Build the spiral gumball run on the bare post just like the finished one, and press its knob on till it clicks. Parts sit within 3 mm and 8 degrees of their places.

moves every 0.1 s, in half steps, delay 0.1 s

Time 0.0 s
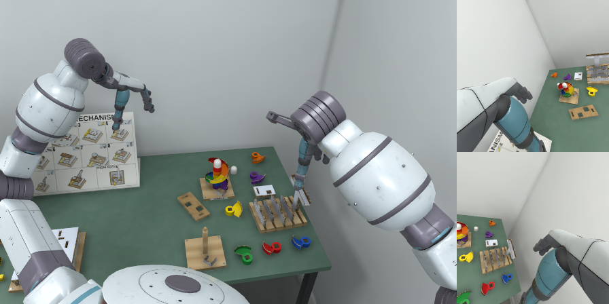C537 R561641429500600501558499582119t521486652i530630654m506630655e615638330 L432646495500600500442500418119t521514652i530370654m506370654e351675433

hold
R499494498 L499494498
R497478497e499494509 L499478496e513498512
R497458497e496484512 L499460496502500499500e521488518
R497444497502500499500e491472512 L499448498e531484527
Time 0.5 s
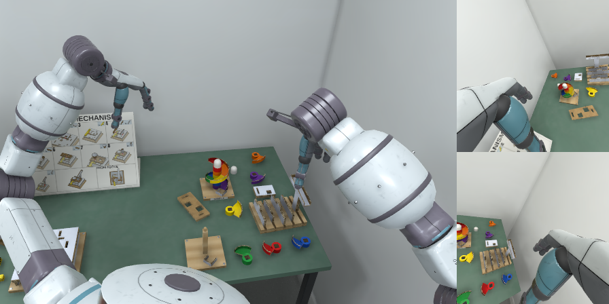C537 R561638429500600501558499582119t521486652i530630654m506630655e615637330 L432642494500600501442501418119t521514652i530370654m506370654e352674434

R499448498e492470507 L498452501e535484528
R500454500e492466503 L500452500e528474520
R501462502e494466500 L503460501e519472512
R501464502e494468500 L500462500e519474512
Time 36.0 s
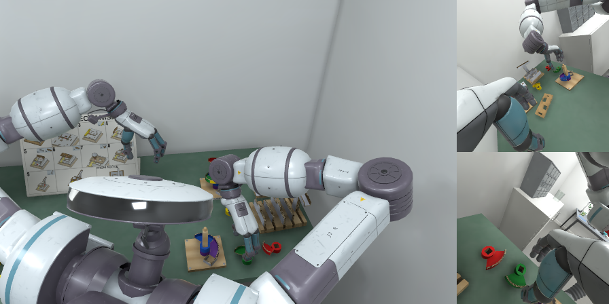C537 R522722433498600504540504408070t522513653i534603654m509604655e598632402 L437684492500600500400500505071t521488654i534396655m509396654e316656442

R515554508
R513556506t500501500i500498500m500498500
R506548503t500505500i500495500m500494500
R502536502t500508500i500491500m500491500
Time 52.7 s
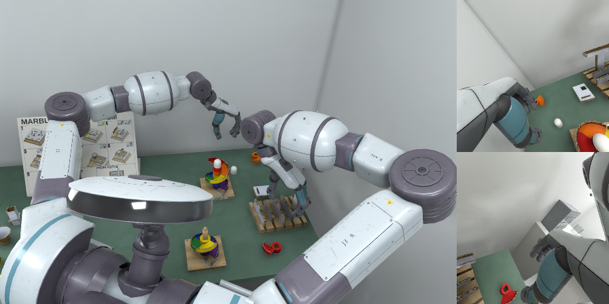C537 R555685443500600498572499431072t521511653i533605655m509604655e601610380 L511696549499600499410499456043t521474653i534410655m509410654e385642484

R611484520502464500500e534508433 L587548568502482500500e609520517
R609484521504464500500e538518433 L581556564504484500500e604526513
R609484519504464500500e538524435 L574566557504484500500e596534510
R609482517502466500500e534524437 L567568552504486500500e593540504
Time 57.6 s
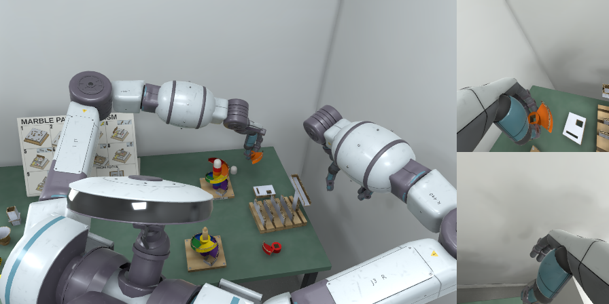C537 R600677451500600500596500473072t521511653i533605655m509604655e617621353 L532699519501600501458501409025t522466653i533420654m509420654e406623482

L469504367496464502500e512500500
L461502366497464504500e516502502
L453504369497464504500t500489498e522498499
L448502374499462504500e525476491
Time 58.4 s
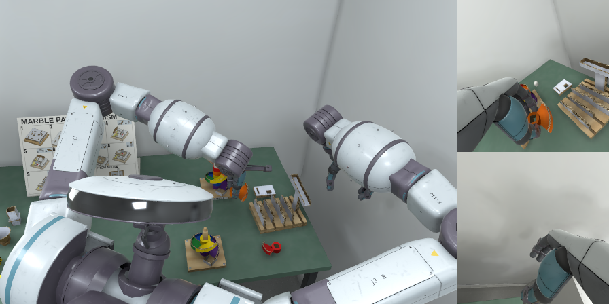C537 R600677451500600500596500473072t521511653i533605655m509604655e617620353 L514700467501600501508501400025t521466653i533420654m509420654e411617479

L425504388496464502500e530472484
L431504398497468504500
L440502411497472504500e533460476
L458500435499478504500e528462478
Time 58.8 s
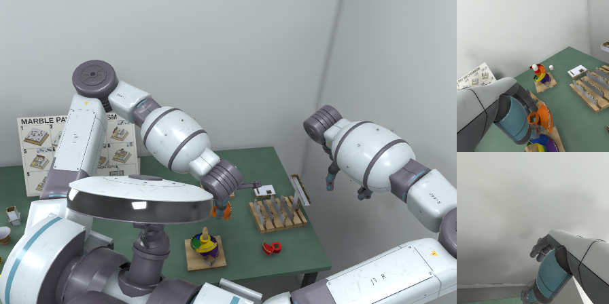C537 R600677451500600500596500473072t521511653i533605655m509604655e617620353 L499701445501600501531500405025t521466653i533420654m509420654e415612477

L472500455499486504500e520474485
L485502478e511492495
L495502493496498502500
hold
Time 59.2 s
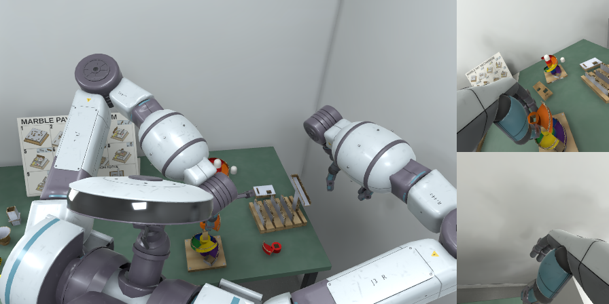C537 R600677451500600500596500473072t521511653i533605655m509604655e617620353 L492701435500600501541501409025t521466653i533420654m509420654e419606473

hold
hold
hold
L502510498500496502500
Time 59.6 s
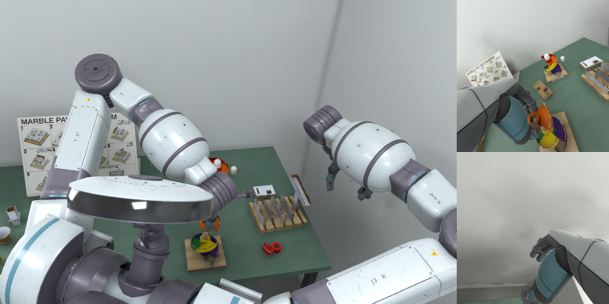C537 R600677451500600500596500473072t521511653i533605655m509604655e617620353 L492701435500600500541500409025t521466653i533420654m509420654e419607473

L504520498
L504528500498496502500
L502528500
L498524500
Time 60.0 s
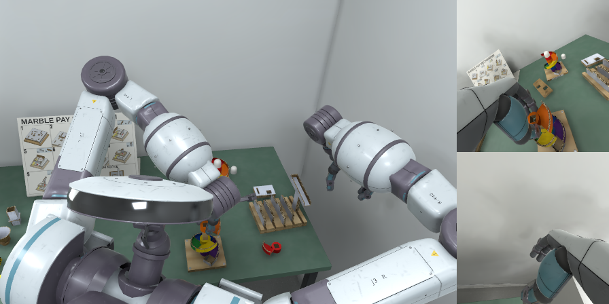C537 R600677451500600500596500473072t521511653i533605655m509604655e617620353 L493705435498600499544500410025t521466653i533420654m509420654e422608474

L498522500
L500530500502498500500
L500538500500496500500
L502538500
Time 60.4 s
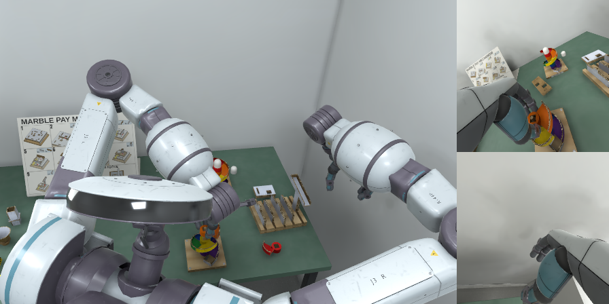C537 R600677451500600500596500473072t521511653i533605655m509604655e617620353 L492711435498600499545500411025t521465653i533420654m509420654e425611476

L500532500
L500520498500508500500
L500506498500514500500t501492498i500504499m500505498
L500498500500512500500t500497500i500501500m500502500
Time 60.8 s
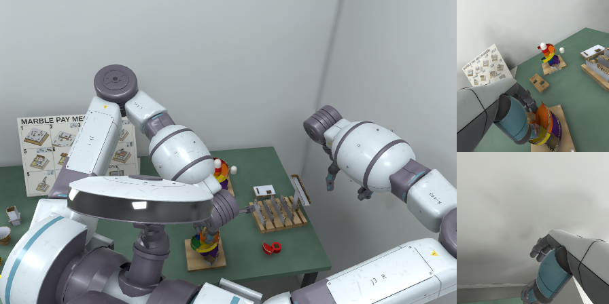C537 R600677451500600500596500473072t521511653i533605655m509604655e617620353 L492716435498600499542500409025t521465653i533420654m509420654e428616477

L500500500500506498500t499500500i499500500m500499500
Lt499501500i499500500
Li500499500m500499500
Lt500501500m500499500
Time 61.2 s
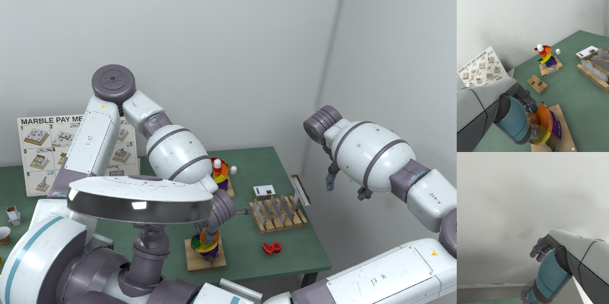C537 R600677451500600500596500473072t521511653i533605655m509604655e617620353 L492716435499600499539499408029t521467653i533418655m508418655e426616478

Lt500503500i500497500m500497500
Lt500506500i500494500m500493500
Lt500504500i500494500
Lt501502500i500497500m500497500
L500488500
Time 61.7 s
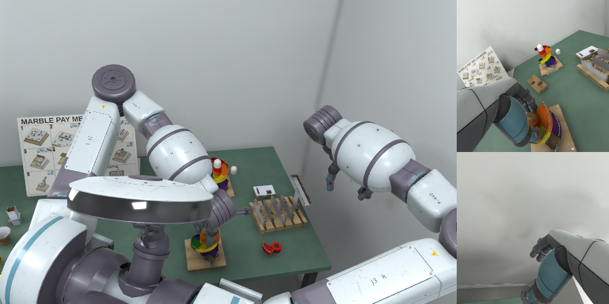C537 R600677451500600500596500473072t521511653i533605655m509604655e617620353 L492716435499600499539499408040t521472653i533412655m509412655e426616478

L500468500e488474487
L500440502
L501414508
L502410528
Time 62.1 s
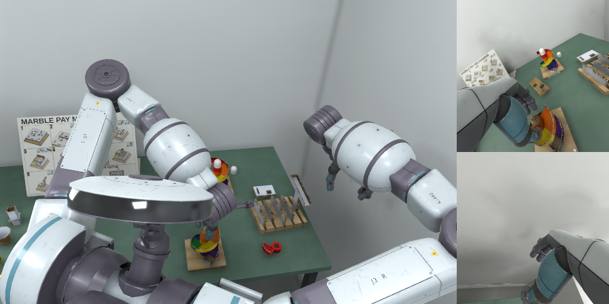C537 R600677451500600500596500473072t521511653i533605655m509604655e617620353 L493708435499600499539500408039t521472653i533412655m509412655e423611476

L502432560
L501462591e428506503
L502482609e430516507
R492506499500498500500t500501500i500499500 L501492617e437522508
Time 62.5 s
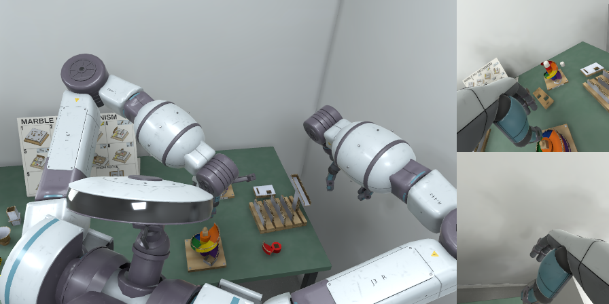C537 R600677451500600500596500473072t521511653i533605655m509604655e617620353 L493695448499600499539499408039t521472653i533412655m509412655e410607474

R475516493500492500500 L501494619e445526509
R450532486500486500500 L501496619504498498500e453526508
R423550481500480502500 L503496617e461524507
R404564478500474504500 L503498619e469522506
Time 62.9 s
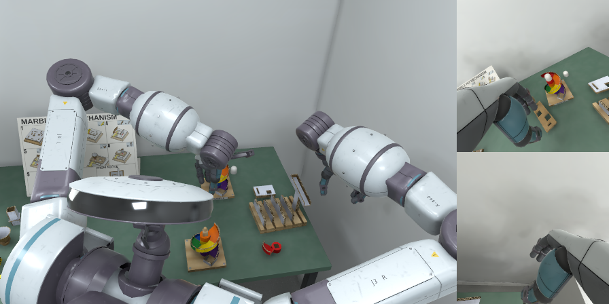C537 R593682449500600500598500480072t521512653i533604655m509604655e617621352 L493694472499600499540499408039t521472653i533412655m509412655e398612476

R398572477500472504500 L503496619e474518505
R400576476499474504500 L503496619e481520506
R404578478499476504500 L503496619502498500500e487520508
R409582479499476504500 L503496621e495520509
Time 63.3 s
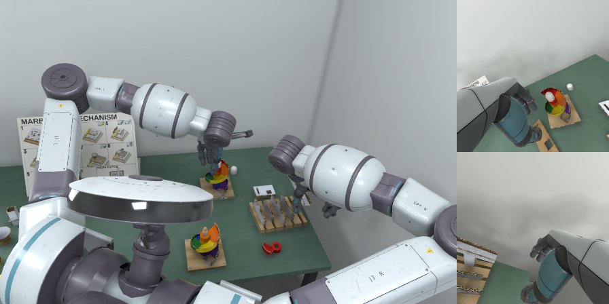C537 R573696445498600500600502498071t521512653i533604655m509604655e617623356 L494692496499600499540499408039t521472653i533412655m509412655e393616477

R415584480500476504500 L503498619e497518508
R423582481500478504500 L503496619504500498500e503516508
R431578482500482504500 L503496619e511516509
R444566487499486504500 L503496619504498498500e515518510
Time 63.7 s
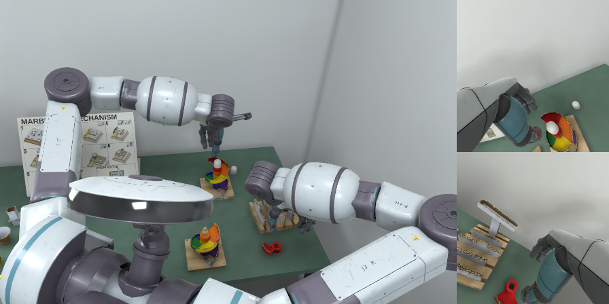C537 R556713441497600500599503514071t521512653i533604655m509604655e616627366 L494691520499600499541499409039t521472653i533412655m509412655e392620479

R458550489498490502500 L503498619e522518511
R475530495500494502500 L504498614e528516511
R490512497 L503496606e532514510
L503498588e527514509
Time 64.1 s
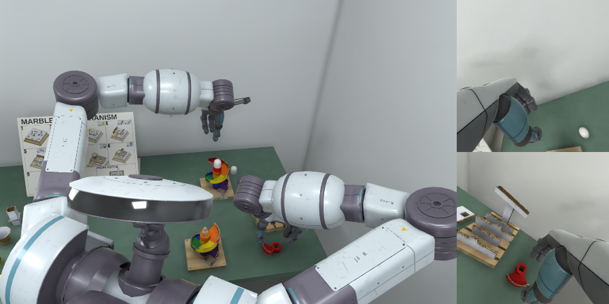C537 R548722439496600499598504521071t521512653i533604655m509604655e614630374 L495690543499600498542499409039t521472653i533412655m509412655e396623481

L502496566
R500500500 L503498542
L502502520
L503502506
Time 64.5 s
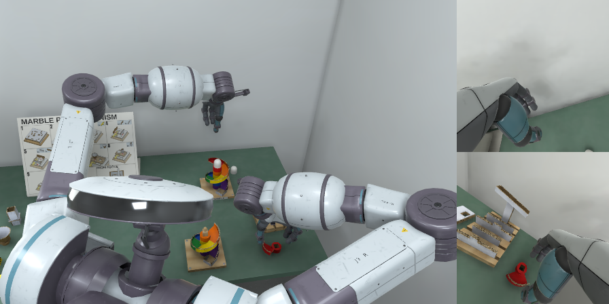C537 R548722439496600499598504521071t521512653i533604655m509604655e614630374 L495689555500600499542499409039t521472653i533412655m509412655e401625482

hold
hold
R499516508
R500536516
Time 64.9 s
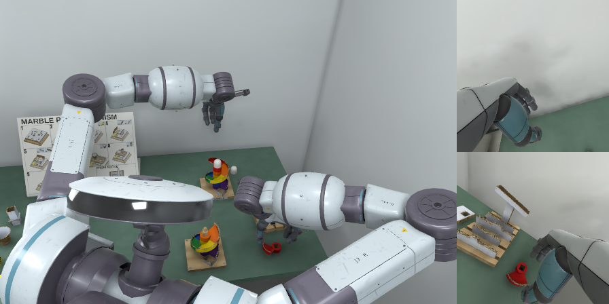C537 R548722439496600499598504521071t521512653i533604655m509604655e614631374 L495689555500600500542500409039t521472653i533412655m509412655e401626482

R498552518
R500554514t500501500i500499500m500498500
R499546508t500505500i500496500m500494500
R500536504t500508500i500492500m500491500e498516514
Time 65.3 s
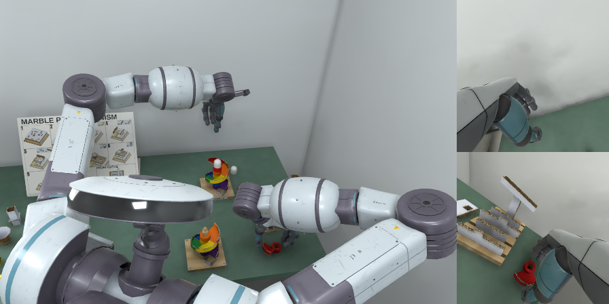C537 R548732442496600499598505521070t521512653i533603655m509603655e613636379 L495690556500600500542500409039t521472653i533412655m509412655e401626482

R498518502t500510500i500490500m500490500e497502508
R500506500t500511500i500489500m500494500
Rt500500499i500499500m500499500
Rt501505499i500499499m500498499
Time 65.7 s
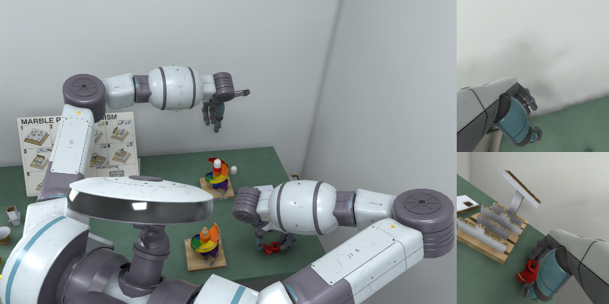C537 R548735443496600499598504521056t521518654i534595655m509595655e613637381 L495690555500600500542500409039t521472653i533412655m509412655e401626482

R500502500t501510499i499497499m500496498
Rt501512499i499495499m500495498
R500498500t501512499i499493500m500493499
R500484500
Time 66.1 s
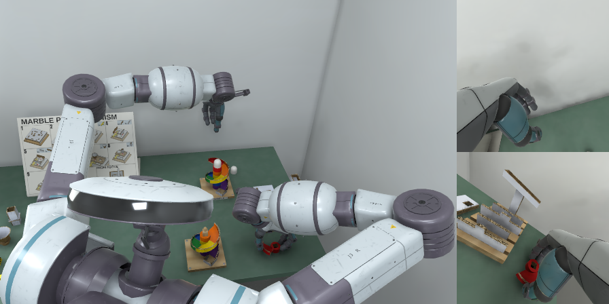C537 R548736443496600499598505521056t522519653i533596655m509595654e613637381 L496690555500600500542500409039t521472653i533412655m509412655e401626482

R500468500i500493499
R500448500t501512499i500494499
R500440500
R500456500
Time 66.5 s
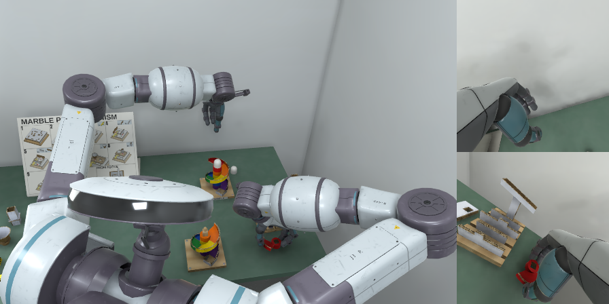C537 R548728443496600499598504521055t522519653i534595655m509594655e613635379 L496690555500600500542500409039t521472653i533412655m509412655e401626482

hold
R500500500
hold
hold
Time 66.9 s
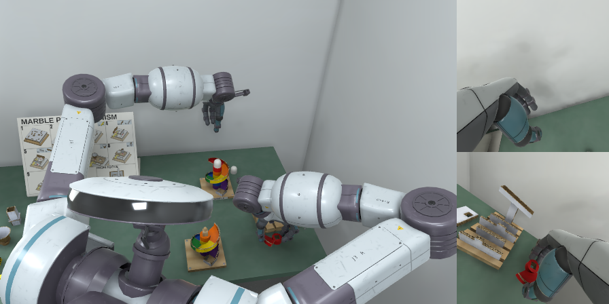C537 R548724443496600499598505521055t522519653i534595655m509594655e613632377 L496690555500600500542500409039t521472653i533412655m509412655e401626482

R484482500500512500500e484484520
R468460498500526500500e470466536
R443432499500544498500e451450559
R427416499498558498500e436444570
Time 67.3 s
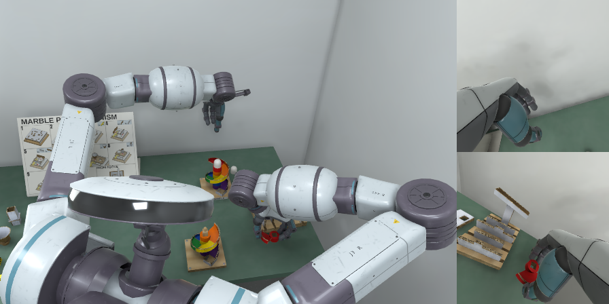C537 R544719442495600500599505509055t522519653i534595655m509594655e610629380 L496689555500600500542500409039t521472653i533412655m509412655e401626482

R411412499498572498500e421440580
R401418498498580498500e413442581
R393438495498588498500e409450580
R387458496500592500500e412458572
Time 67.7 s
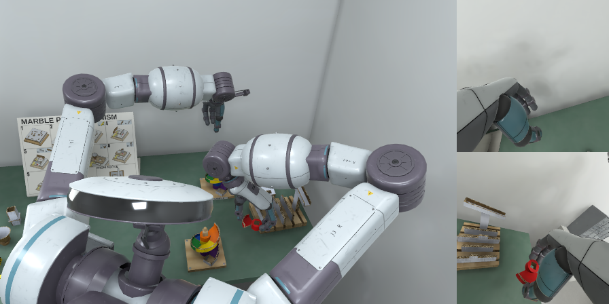C537 R526703442496600503591504459055t522519653i534595655m509594655e596618395 L495690555500600500542500409039t521472653i533412655m509412655e401626482

R385482496500594500500e419472565
R385496496498592500500e429484557
R395504497498586500500e443492545
R407504498498576502500e468510534
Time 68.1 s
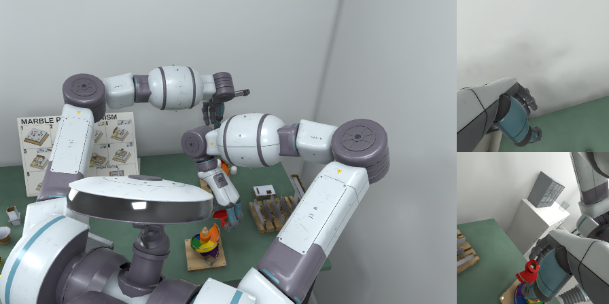C537 R503699441499600505549504413055t522519653i534595655m509594655e579611408 L495690555500600500542500409039t521472653i533412655m509412655e401626482

R431504497500556502500e495534527
R455504498498538502500
R480502501498520502500
hold
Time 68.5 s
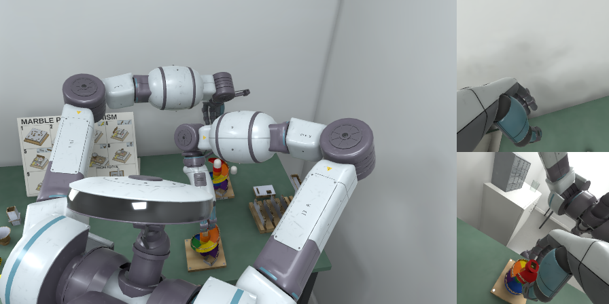C537 R491700440501600504515504401055t522519653i534595655m509594655e575614414 L496690555500600500542500409039t521472653i533412655m509412655e401626482

R498500498
R498500498500500502500
R500500500
R502506500500500504500
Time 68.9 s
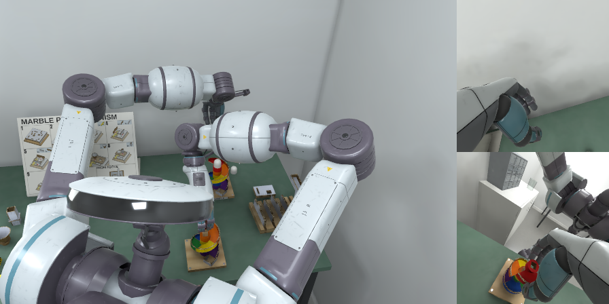C537 R490700440500600504513504401055t522519653i534595655m509594655e575615414 L495689555500600500542500409039t521472653i533412655m509412655e401626482

R504516498503498506500
R506526497
R504528498
R500528500500500502500
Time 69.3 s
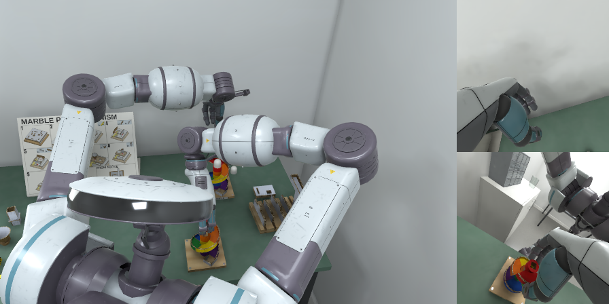C537 R491704440497600505514506401055t522519653i534595655m509594655e577617414 L496690555500600500542500409039t521472653i533412655m509412655e401626482

R498526500
R500524500
R500522500
R500516500500502500500
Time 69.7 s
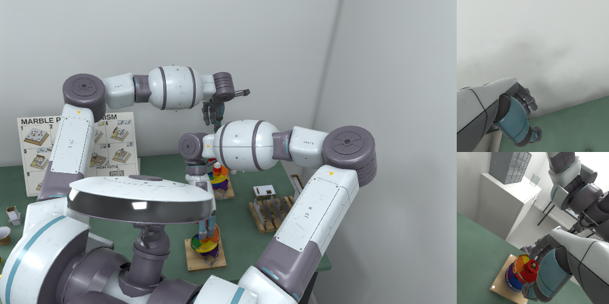C537 R491709440497600505514506401055t522519653i534595655m509594655e578620415 L496690555500600500542500409039t521472653i533412655m509412655e401626482

R500508500500506498500
R500502500500508500500t500506499i499497499m500497499
Rt501500500i500500501m500499500
R500500500500502500500t500499500i500501500m500501500
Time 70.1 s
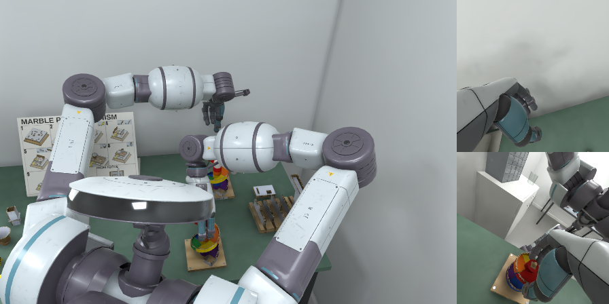C537 R491710440497600505511506401056t522519653i534595654m509594655e578621415 L495690555500600500542500409039t521472653i533412655m509412655e401626482

R500500500
Rt500499500i500501500m500501500
Ri500501500m500502500
Rt500495500i500505500m500506500
Rt500493500i500507500m500509500
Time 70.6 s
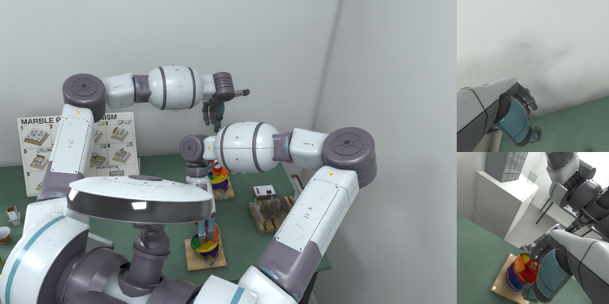C537 R491710440497600505510506401060t522517653i534597655m509596655e578621415 L495690555500600500542500409039t521472653i533412655m509412655e401626482

Rt500496500i500505500m500506500
Rt500499500
R500484500
R500462500e500478488
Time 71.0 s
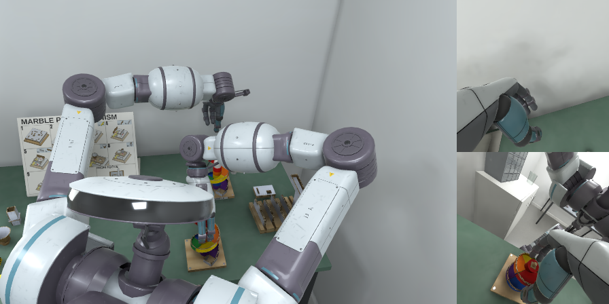C537 R491710440497600505510506401071t522512653i534603655m509604655e578621415 L496690555500600500542500409039t521472653i533412655m509412655e401626482

R512440502500498500500e507466475
R529426502500496500500e514464466 Lt500498500i500501500m501501500
R559436507500490500500e533478458 L511506491t500497500
R586458509498484500500e547494454 L530514478t500494499i500502499m500503499
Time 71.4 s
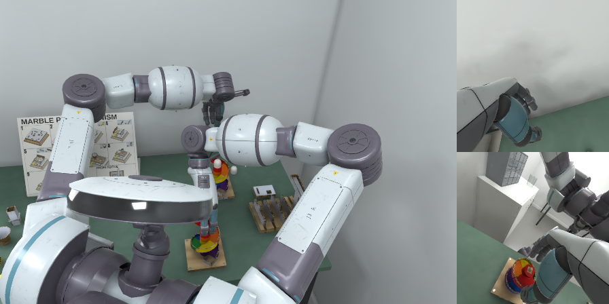C537 R494700440497600505512506401071t522512653i534603655m509604655e579616411 L495690555500600500542500409039t521471653i533412655m509412655e401626482

R608480511498480498500e553508453 L554534463t500499500i500502500m500502500
R614488512498480498500e554512451 L571552453t500497500m500502500
R615490514498480498500e554514449 L572574449t500502500i500499500m500500501
R614492512498480498500e550516449 L563588454500498500500i500501500
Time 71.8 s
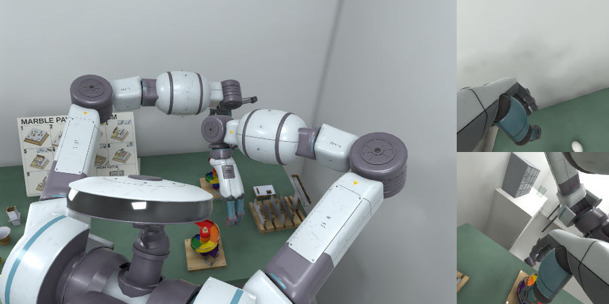C537 R513693442496600504524505403071t522512653i534603655m509604655e590616401 L505696549500600500541500409033t521468653i533414654m509415654e408627483

R612490512499480496500e546514450 L546596466t500502500
R612490512500480496500e544516450 L531592478i500501500m500500499
R614490512500478496500e540514451 L515576488
R614492512498478496500e534504449 L507556493
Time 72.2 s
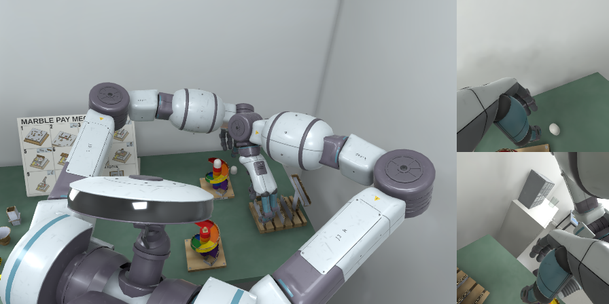C537 R536691445496600503537504407071t522512653i534603655m509604655e600619390 L515714541500600500542500409034t521469653i533415654m509414655e417634486

R612490512500480496500e522480447 L502528498
R612490512500480496500e513466444 L500510498
R612488512500480496500e509464446
R614490510500480496500e510472448
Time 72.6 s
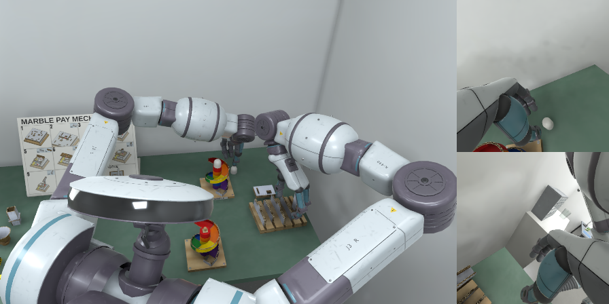C537 R559689447497600501550503413071t522512653i534603655m509604655e605617379 L516721540500600500542500409034t521469653i533415654m509414654e418638486

R614490512500478496500e512480452
R614492512500478496500e515492456
R608490513501480496500e515498460
R600492512501482496500e516504466
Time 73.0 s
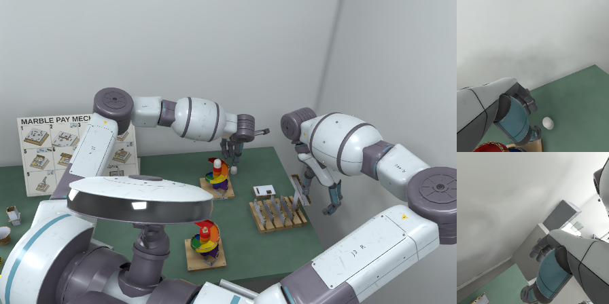C537 R582686449498600500562501422071t522512653i534603655m509604655e608614370 L516721540500600500542500409034t521469653i533415654m509414654e418638486

R580492510501486496500e513506474
R557496507500490496500e510506483
R533500504500494498500e505504489
L500500502
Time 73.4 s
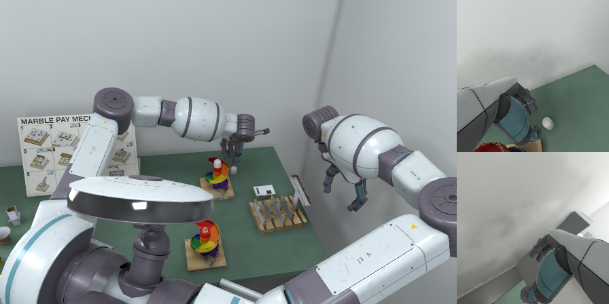C537 R598684451499600499569500428071t522512653i534603655m509604655e611615364 L516721540500600500542500409034t521469653i533415654m509414654e418638486

hold
hold
hold
L506518503
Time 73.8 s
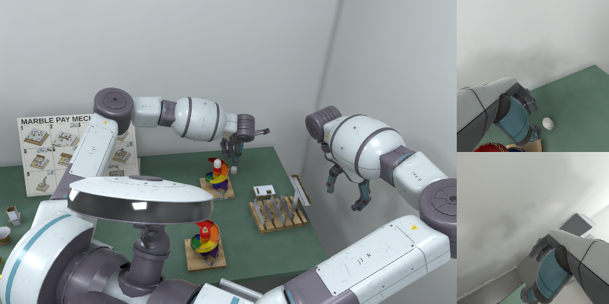C537 R600684451499600499570500429071t522512653i534603655m509604655e611615364 L516721541500600500542500409034t521469653i533415654m509414654e418638486

L513536508
L517554510e527528505
L515556508t500499500i500501500m500501500e525524505
L511548505t500495500i500504500m500504500
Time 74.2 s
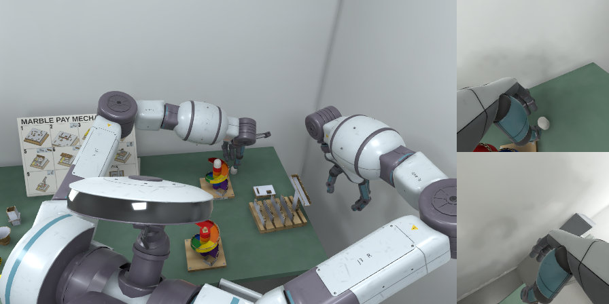C537 R600684451500600500570500429071t522512653i534603655m509604655e611615364 L518727542500600500542500409034t521469653i533415654m509414654e421642487

L502536502
L500520500t500496500i500504500m500504500
Lt500496500i500504500m500504500
L500500500i500504500m500504500
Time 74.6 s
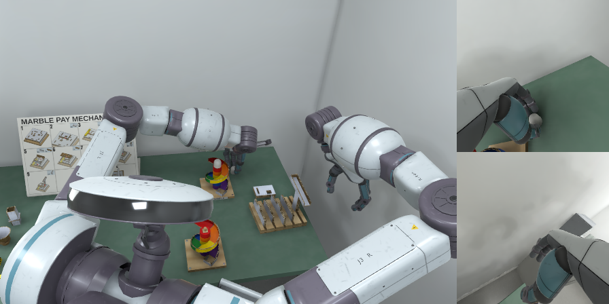C537 R600684451500600500570500429071t522512653i534603655m509604655e611615364 L519735542500600500542500409026t522465653i533419654m509418654e424646488

Lt500496500i500504500m500504500
Lt500496500i500504500m500504500
Lt500501500i500499500m500504500
L500498500t500497499i500501500m500501500
